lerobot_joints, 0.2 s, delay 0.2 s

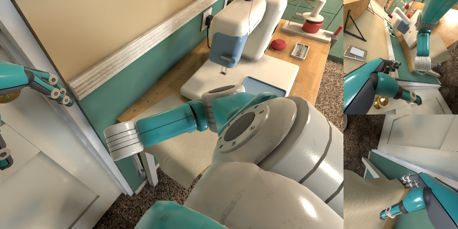R joints 30 50 -57 119 18 -89 9, 291 -197 823, -5 -67 -74, 75 46 -47, 63, tips 10 -8 81, 13 70 82, 3 70 83, -9 70 81, -19 68 68. L joints 93 12 -53 115 87 -91 26, 247 -67 1109, 0 0 -100, -26 97 0, 63, tips 10 8 81, 14 -69 82, 3 -70 83, -8 -70 80, -19 -69 68. Torso joints 372. Head -55 52. Camera 81 -63 1256, 35 -50 -79, -82 -57 0
{"right_j1.pos": 30.0, "right_j2.pos": 49.8, "right_j3.pos": -56.9, "right_j4.pos": 119.3, "right_j5.pos": 18.3, "right_j6.pos": -89.0, "right_j7.pos": 8.7, "right_grip.pos": 100, "right_thumb_x.pos": 9.8, "right_thumb_y.pos": -7.6, "right_thumb_z.pos": 81.3, "right_index_x.pos": 13.5, "right_index_y.pos": 69.7, "right_index_z.pos": 82.0, "right_middle_x.pos": 2.8, "right_middle_y.pos": 70.0, "right_middle_z.pos": 82.7, "right_ring_x.pos": -8.6, "right_ring_y.pos": 70.0, "right_ring_z.pos": 80.8, "right_little_x.pos": -19.0, "right_little_y.pos": 68.4, "right_little_z.pos": 67.8, "left_j1.pos": 92.7, "left_j2.pos": 12.3, "left_j3.pos": -53.3, "left_j4.pos": 114.9, "left_j5.pos": 87.0, "left_j6.pos": -90.7, "left_j7.pos": 26.0, "left_grip.pos": 100, "left_thumb_x.pos": 9.9, "left_thumb_y.pos": 7.6, "left_thumb_z.pos": 81.3, "left_index_x.pos": 13.9, "left_index_y.pos": -69.4, "left_index_z.pos": 82.1, "left_middle_x.pos": 2.6, "left_middle_y.pos": -69.7, "left_middle_z.pos": 82.7, "left_ring_x.pos": -8.3, "left_ring_y.pos": -70.2, "left_ring_z.pos": 80.2, "left_little_x.pos": -18.6, "left_little_y.pos": -68.7, "left_little_z.pos": 67.6, "t1.pos": 372.5, "pan.pos": -55.0, "tilt.pos": 52.0}

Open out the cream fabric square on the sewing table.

{"right_j1.pos": 22.3, "right_j2.pos": 55.6, "right_j3.pos": -50.6, "right_j4.pos": 123.7, "right_j5.pos": 16.2, "right_j6.pos": -86.1, "right_j7.pos": 24.7, "right_grip.pos": 99, "right_thumb_x.pos": 9.8, "right_thumb_y.pos": -7.3, "right_thumb_z.pos": 81.2, "right_index_x.pos": 13.4, "right_index_y.pos": 69.9, "right_index_z.pos": 82.0, "right_middle_x.pos": 2.8, "right_middle_y.pos": 69.7, "right_middle_z.pos": 82.8, "right_ring_x.pos": -8.5, "right_ring_y.pos": 70.2, "right_ring_z.pos": 80.8, "right_little_x.pos": -18.7, "right_little_y.pos": 68.3, "right_little_z.pos": 68.1, "left_j1.pos": 92.7, "left_j2.pos": 12.4, "left_j3.pos": -53.2, "left_j4.pos": 114.9, "left_j5.pos": 87.0, "left_j6.pos": -90.7, "left_j7.pos": 26.0, "left_grip.pos": 100, "left_thumb_x.pos": 9.9, "left_thumb_y.pos": 7.6, "left_thumb_z.pos": 81.3, "left_index_x.pos": 13.9, "left_index_y.pos": -69.4, "left_index_z.pos": 82.1, "left_middle_x.pos": 2.6, "left_middle_y.pos": -69.7, "left_middle_z.pos": 82.7, "left_ring_x.pos": -8.3, "left_ring_y.pos": -70.2, "left_ring_z.pos": 80.2, "left_little_x.pos": -18.6, "left_little_y.pos": -68.7, "left_little_z.pos": 67.6, "t1.pos": 372.5, "pan.pos": -55.1, "tilt.pos": 51.9}
